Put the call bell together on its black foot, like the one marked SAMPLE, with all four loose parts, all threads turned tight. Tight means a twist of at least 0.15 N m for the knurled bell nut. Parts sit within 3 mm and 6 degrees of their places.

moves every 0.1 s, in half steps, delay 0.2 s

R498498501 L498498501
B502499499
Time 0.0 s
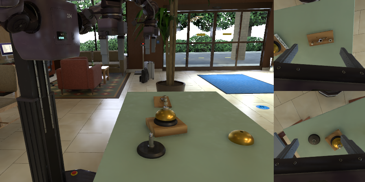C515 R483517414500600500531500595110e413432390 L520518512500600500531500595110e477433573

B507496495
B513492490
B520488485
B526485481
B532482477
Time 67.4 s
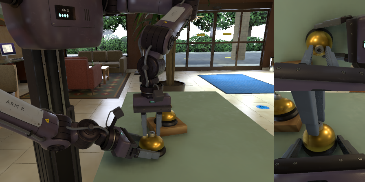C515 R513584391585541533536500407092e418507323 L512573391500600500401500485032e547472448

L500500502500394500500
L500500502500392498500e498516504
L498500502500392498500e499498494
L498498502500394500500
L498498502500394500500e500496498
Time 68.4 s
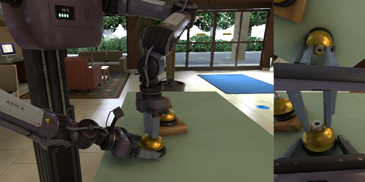C515 R513584391585541533537500407092e418507323 L512573391500600500560500420032e547477450

L500498502500400500468
L500498500500438500500
hold
hold
hold
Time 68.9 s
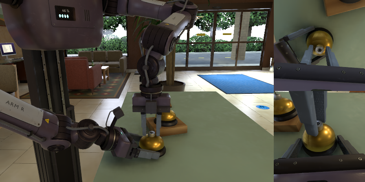C515 R513584391585541533537500407092e418507323 L512573391500600500600500495032e547478450

hold
L498500502500506500500
L498500502500544500500
L498502502500586500500e501478488
L498502502500604500500
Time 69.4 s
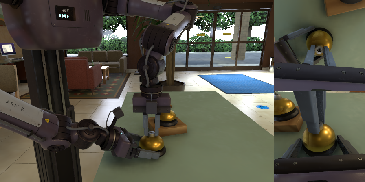C515 R513584391585541533537500407092e418507323 L513573391500600500599500490022e546478450

L498502502500606500500
L498502502500606500500e500472484
L498502502500606500500
L498502502500606500500
L498502502500608500500
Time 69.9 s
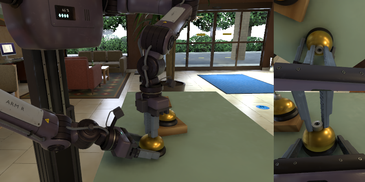C515 R513584391585541533537500407092e418507323 L512573391500600500555500417022e547471447

L498502502500608500500
L498502502500606500500e496468481
L498502502500606500500
L498502502500606500500
L498502500500606500500
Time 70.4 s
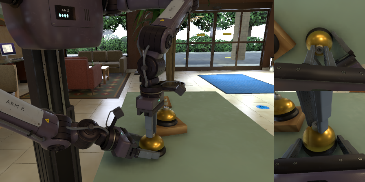C515 R513584391585541533537500407092e418507323 L512573391500600500458500409022e546464443

L498502500500606500500e497488492
L498502500500606500500
L498502500500606500500e499502496
L498500500500608500500e502504502
L498500500500606502500e502502502
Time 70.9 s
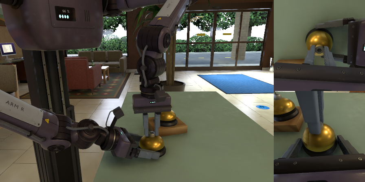C515 R513584391585541533536500407092e418507323 L513573391500600501400500499022e545458439

L498500502500606500500e499494496
L498498502500608500500e499496496
L498498502500608500500e500506500
L498498502500600500500e500506500
L498498502500562500500
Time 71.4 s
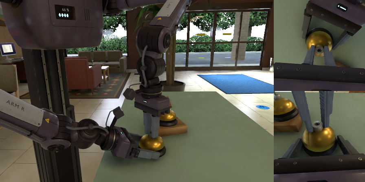C515 R513584391585541533536500407092e418507323 L513573391500600501438500578023e545458439

L498498502500522500500
hold
hold
L498498502500520500500
L498500502500534500500
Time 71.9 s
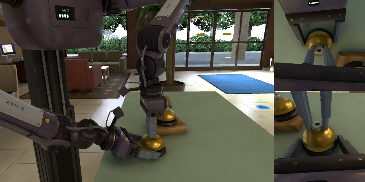C515 R513584390585541533536500407092e418507323 L512573391500600500481500598022e545458439

L500500502500524500500
L500498502
hold
hold
L500498502500518500500
L500498502500532500500
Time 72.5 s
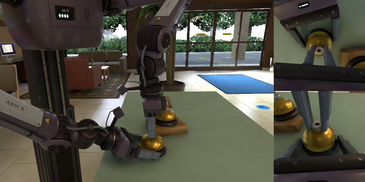C515 R513584390585541533536500407092e418507323 L512573391500600500497500600022e544457438

L498498502500524500500
hold
hold
L498498502500518500500
L498498502500532500500
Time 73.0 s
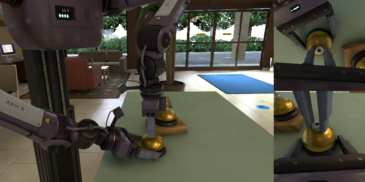C515 R513584390585541533536500407092e418507323 L512573391500600500513500599022e544456438

L500498502500524500500
L498500502500510500500
hold
hold
R498498502500498500518 L498498502500502500512
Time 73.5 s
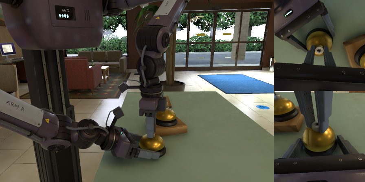C515 R513584390585541533536500407092e418507323 L512573391500600500528500596022e543454437

hold
hold
hold
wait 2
R496498500 L500496502
R490494497 L500488502
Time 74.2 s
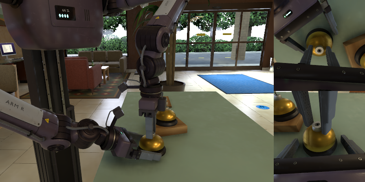C515 R513584391585541533537500407110e418507323 L512573391500600500529500596034e543454437

R477490493 L501474506500496500500
R463484489 L502460514500490500500
R452476484 L504450531500480500500
R444468479498500502500 L510446552500466500500
R438462478497500508500 L516450568500454500500
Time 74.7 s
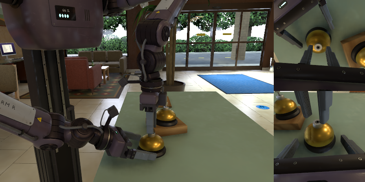C515 R509583389585541534537500407110e414504320 L513569392500600500526500596034e544451440

R436456478497500512500 L520456583500444500500
R438452478494500513500e426446479 L521466591500438500500e518504615
R444454481494500515500 L522476596500436500500e512530632
R455462486494500513500 L524486598500434500500e499538637
R473474491495500509500 L526494600502434500500
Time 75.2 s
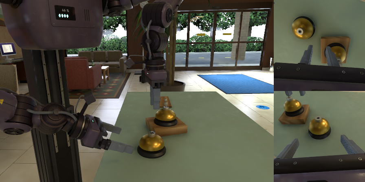C515 R491571382581549532536500407110e397492313 L517555411500600500479500598034e549446465

R484486496 L526500600502432500500
L522500597500432500500
L522502597500432498500
L520506599502432498500
L520512597500434500500
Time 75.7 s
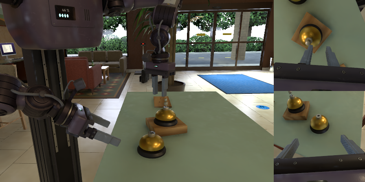C515 R484565380577556530536500407110e389484312 L524554438499600500424500566034e543455503

L522518596500434500500e399538596
L522522597502434500500e404518575
L522524597502434500500e408502559
L522524595500434498500
L523524594500434498500
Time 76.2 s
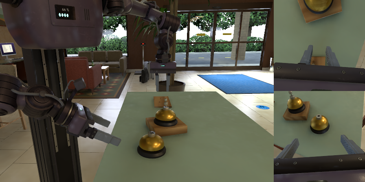C515 R484565380577556530536500407110e389484312 L531558465499600500400499507034e516464532

L519528589502438500500
L518530579500446500500e454502512
L515534560500458498500e469508506
L507536539500472498500
L503530523500484500500
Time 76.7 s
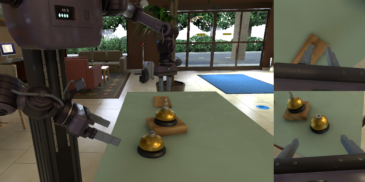C515 R484565380577556530536500407110e389484312 L537566490499600500414499449034e496464541

L499522510
L498512500
hold
hold
hold
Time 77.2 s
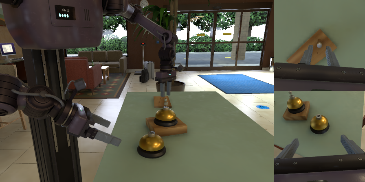C515 R484565380577556530536500407110e389484312 L539573496499600500422499437034e495465542

hold
R496500500
R495500495 L496498498
hold
hold
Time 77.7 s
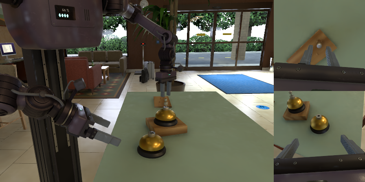C515 R484565380577556530536500407110e389484312 L539573496499600500422499437034e495465542

R498500500 L496498500
hold
L498500500500500498495
L498504500
L498508502
L500514502
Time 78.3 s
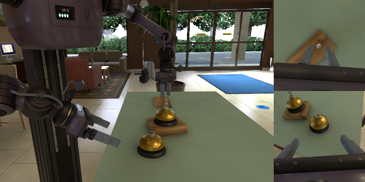C515 R484566379577556530536500407110e389484312 L538573495500600500422500437034e495465542

L500520500
L498520500e525492491
L498518502e523490491
L498510500e517494492
L498504500500500498500e515490494
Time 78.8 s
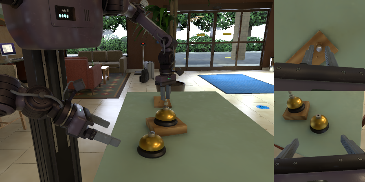C515 R484566379577556530536500407110e389484312 L538578496500600500422500437029e499464541

L496502500e508494497
Le502500500
hold
L498498502500500500471
hold
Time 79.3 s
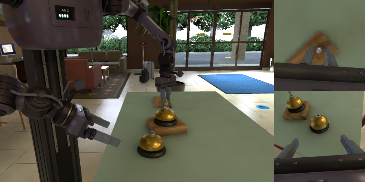C515 R484566379577556530536500407110e388484312 L539580496501600500422501437029e502462540

hold
Le509494495
hold
hold
hold
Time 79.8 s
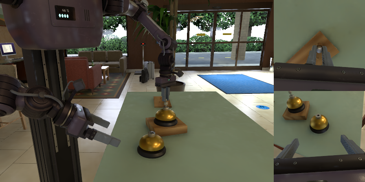C515 R484566379577556530536500407110e389484312 L539580496500600500422500438014e502462540

L498500500
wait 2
L498494500
L498488500
L496476500
L494466497
L494460487
